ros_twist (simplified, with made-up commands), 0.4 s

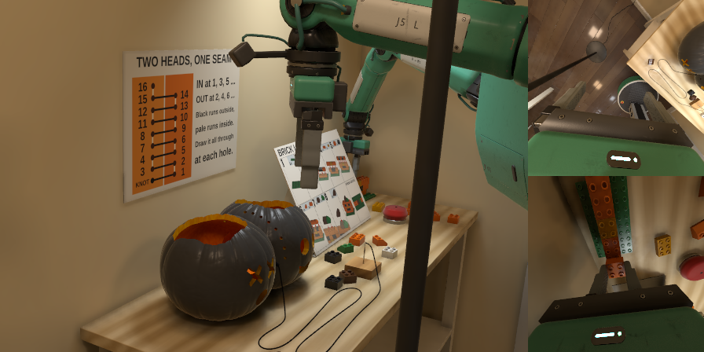R 307 -859 860, 4 7 -100, -83 56 1, 30. L 566 417 1164, 0 0 -100, 0 -100 0, 110. Base. Camera 636 1219 1345, -2 -97 -24, -100 1 5

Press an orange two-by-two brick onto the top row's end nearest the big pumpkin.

right_twist: {linear: {x: 0.005, y: -0.006, z: -0.021}, angular: {x: -0.03, y: 0.00, z: -0.02}}
right_gripper: {position: 0.000}
left_twist: {linear: {x: 0.000, y: 0.000, z: 0.000}, angular: {x: 0.00, y: 0.00, z: 0.00}}
left_gripper: {position: 0.110}
cmd_vel: {linear: {x: 0.000, y: 0.000}, angular: {z: 0.000}}
